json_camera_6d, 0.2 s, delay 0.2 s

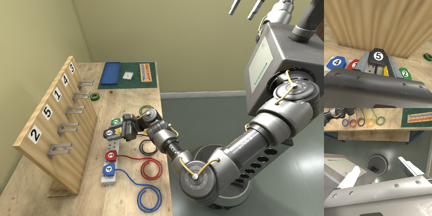R 367 -436 739, -38 80 46, -38 -59 71, 110. L -230 114 719, -92 31 24, -7 -73 68, 49. Camera 739, 3 -69 -72
{"right": {"position": [0.367, -0.436, 0.739], "rotation": [-0.843, -0.093, -0.529, -0.380, -0.593, 0.710], "gripper": 0.110}, "left": {"position": [-0.230, 0.114, 0.719], "rotation": [-0.385, -0.613, -0.689, -0.071, -0.725, 0.685], "gripper": 0.049}}

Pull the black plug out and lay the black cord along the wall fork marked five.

{"right": {"position": [0.366, -0.436, 0.739], "rotation": [-0.843, -0.092, -0.529, -0.381, -0.593, 0.709], "gripper": 0.110}, "left": {"position": [-0.226, 0.077, 0.643], "rotation": [-0.096, -0.678, -0.729, 0.006, -0.733, 0.680], "gripper": 0.035}}
